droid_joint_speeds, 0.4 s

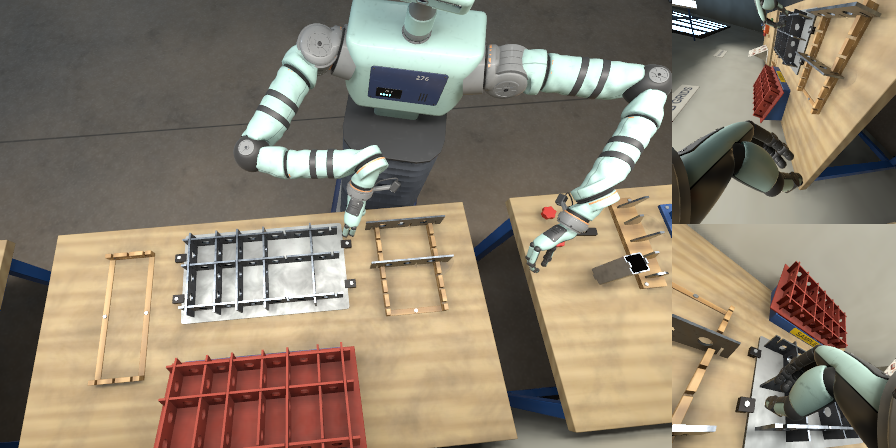R joints 72 41 -65 125 93 -139 157, 434 -78 126, 1 0 -100, 96 -27 1, 17, tips 13 24 105, 18 55 106, 4 54 106. L joints 3 100 -7 116 103 -26 -41, 479 387 178, 54 20 -82, -47 87 -10, 17, tips 12 -24 105, 18 -54 106, 3 -54 105. Torso joints 250. Base. Camera 791 -71 1069, -36 -5 -93, -16 99 0

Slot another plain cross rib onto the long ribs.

[0.05, -0.49, -0.08, -0.02, -0.18, 0.04, -0.34, 0.78, 0.000, 0.000, 0.000, 0.000, 0.000, 0.000, 0.000, 0.000, 0.000, 0.01, 0.00, -0.01, 0.00, -0.01, 0.00, 0.01, 0.78, 0.000, 0.000, 0.000, 0.000, 0.000, 0.000, 0.000, 0.000, 0.000, 0.001, 0.000, 0.000, 0.000]
